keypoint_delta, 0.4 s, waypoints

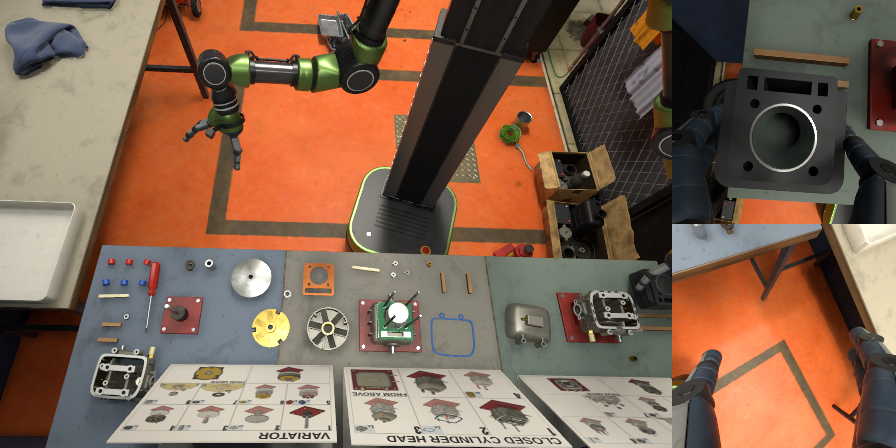R -298 893 612, -47 86 -21, -84 -36 40, 126, tips 0 -75 146, 12 74 147, -12 74 147. L 966 1021 276, 0 88 -47, -100 1 2, 108, tips 0 63 146, 12 -62 147, -12 -63 147. Base. Camera 1080, 4 91 41, 100 -4 0

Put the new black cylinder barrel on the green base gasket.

R501499500 L463367500542501478508501528t500468502i500530501m500531501 B500500500
